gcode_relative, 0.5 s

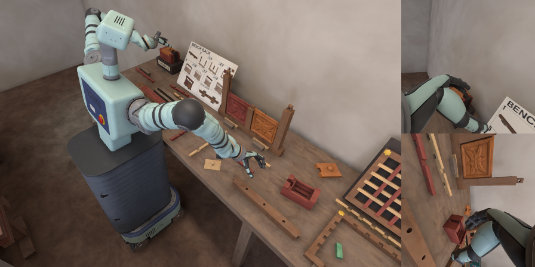R 328 -602 159, 1 -65 -76, 100 2 -1, 56, tips 12 5 105, 20 74 105, 6 74 105. L 561 338 301, 84 -23 -50, -26 -96 0, 70, tips 13 2 104, 20 -80 105, 6 -80 105. Base. Camera -235 -897 1001, 45 52 -72, 76 -66 0

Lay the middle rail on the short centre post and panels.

T1 G91 G1 X-30.6 Y-34.5 Z-60.1 A-0.9 B-0.5 C-0.7 S56.4
T2 G91 G1 X0.0 Y0.0 Z0.0 A0.0 B0.0 C0.0 S69.7
